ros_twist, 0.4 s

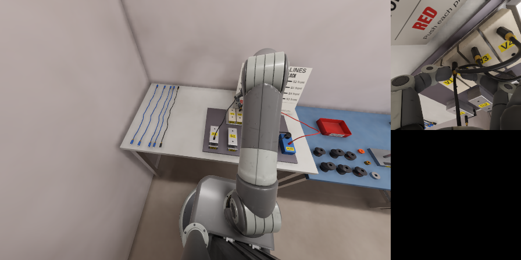R 654 1 896, -13 10 -99, -65 -76 1, 13, tips 0 -19 157, 30 123 158, 0 18 160, -30 123 158. Base. Head 13 57. Camera 8 172 1547, 53 12 -84, 22 -98 0

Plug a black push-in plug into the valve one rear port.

twist: {linear: {x: 0.022, y: -0.005, z: 0.061}, angular: {x: 0.06, y: -0.05, z: 0.02}}
gripper: {position: 0.024}
thumb: {thumb_x: 0.000, thumb_y: -0.013, thumb_z: 0.000}
index: {index_x: 0.000, index_y: 0.000, index_z: 0.000}
middle: {middle_x: 0.000, middle_y: 0.009, middle_z: 0.000}
ring: {ring_x: 0.000, ring_y: 0.000, ring_z: 0.000}
cmd_vel: {linear: {x: 0.000, y: 0.000}, angular: {z: 0.000}}
head: {pan: 0.00, tilt: 0.00}
